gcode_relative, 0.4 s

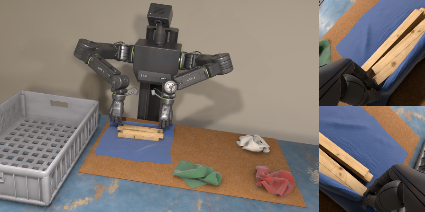R 522 -110 60, -42 0 -91, 91 0 -42, 0, tips 13 36 104, 18 43 106, 4 41 106, -10 38 102, -23 40 91. L 486 97 52, -34 0 -94, -94 0 34, 0, tips 13 -35 105, 18 -46 106, 3 -45 106, -11 -38 102, -23 -40 92. Base. Camera 1916 172 807, -91 -6 -41, -12 99 10

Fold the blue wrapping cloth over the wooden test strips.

T1 G91 G1 X1.0 Y-0.1 Z0.6 A0.3 B1.8 C0.0 S0.0
T2 G91 G1 X-4.1 Y-0.3 Z2.8 A-0.2 B-2.7 C0.0 S65.6
T2 M100 (thumb) -1.0 46.9 3.1
T2 M100 (index) -0.2 -37.1 2.2
T2 M100 (middle) -0.2 -33.5 1.6
T2 M100 (ring) -1.5 -36.9 0.2
T2 M100 (little) -0.1 -38.6 -2.1
